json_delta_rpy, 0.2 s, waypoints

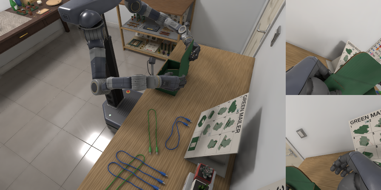R 582 -200 228, 0 89 -45, 100 1 2, 48, tips 15 15 125, 21 78 126, 4 78 126, -12 78 121, -27 81 110. L 579 29 188, 0 -98 -21, -100 0 -2, 4, tips 15 -30 124, 20 -48 125, 4 -48 126, -12 -55 120, -28 -49 109. Base. Camera 756 -826 848, -34 54 -77, 88 48 -5

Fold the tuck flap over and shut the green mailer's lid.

{"right": {"position": {"x": 28.3, "y": 3.2, "z": 26.4}, "rotation": {"roll": -11.6, "pitch": -1.4, "yaw": -0.4}, "thumb": {"thumb_x": 0.0, "thumb_y": 0.5, "thumb_z": 0.1}, "index": {"index_x": -0.2, "index_y": -0.4, "index_z": 0.0}, "middle": {"middle_x": 0.1, "middle_y": 0.2, "middle_z": -0.3}, "ring": {"ring_x": 0.0, "ring_y": 0.1, "ring_z": 0.0}, "little": {"little_x": -0.1, "little_y": -0.1, "little_z": 0.0}}, "left": {"position": {"x": -0.8, "y": -1.0, "z": -2.0}, "rotation": {"roll": 0.2, "pitch": 0.1, "yaw": -0.1}, "grip": 0.00, "thumb": {"thumb_x": 1.2, "thumb_y": -31.9, "thumb_z": -13.0}, "index": {"index_x": -0.5, "index_y": 16.9, "index_z": -9.0}, "middle": {"middle_x": 0.8, "middle_y": 12.4, "middle_z": -7.1}, "ring": {"ring_x": -0.2, "ring_y": 0.7, "ring_z": 0.0}, "little": {"little_x": 0.3, "little_y": 0.9, "little_z": -0.3}}}
